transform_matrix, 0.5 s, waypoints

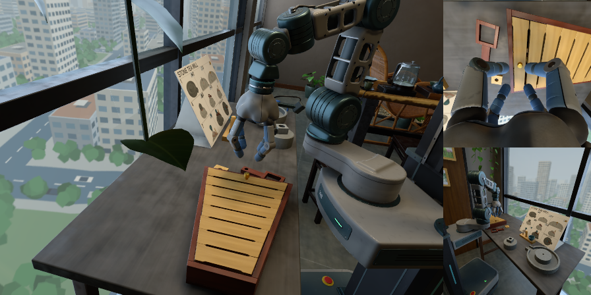R 380 -63 148, 0 0 -100, 89 46 0, 49, tips 0 -35 157, 34 0 157, 0 34 157, -34 0 157. Base. Camera 540 571 482, -11 -88 -46, -99 8 10
matrix: -0.465 0.885 0.003 0.380 0.885 0.465 0.002 -0.063 0.000 0.003 -1.000 0.148; gripper: 0.049; thumb: 0.000 -0.035 0.157; index: 0.034 0.000 0.157; middle: 0.000 0.034 0.157; ring: -0.034 0.000 0.157
base: 0.000 0.000 0.000

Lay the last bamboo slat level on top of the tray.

matrix: -0.463 0.886 -0.002 0.352 0.886 0.463 0.000 -0.171 0.001 -0.002 -1.000 0.196; gripper: 0.053; thumb: 0.000 -0.036 0.157; index: 0.036 0.000 0.157; middle: 0.000 0.036 0.157; ring: -0.036 0.000 0.157
